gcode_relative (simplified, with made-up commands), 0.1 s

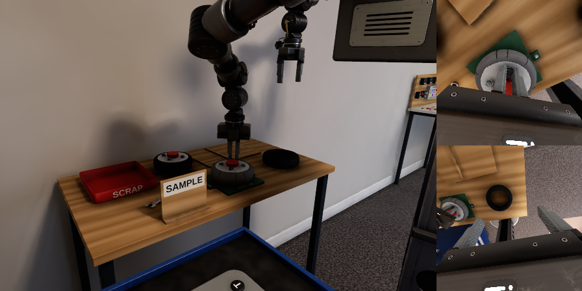R 440 -300 1170, 0 0 -100, -19 -98 0, 110. L 483 9 914, 0 0 -100, -88 -48 0, 13. Base. Camera -58 769 1255, 60 -74 -30, -78 -63 1

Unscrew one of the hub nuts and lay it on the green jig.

T2 G91 G1 X0.0 Y0.0 Z0.0 A0.0 B0.0 C9.9 S9.5
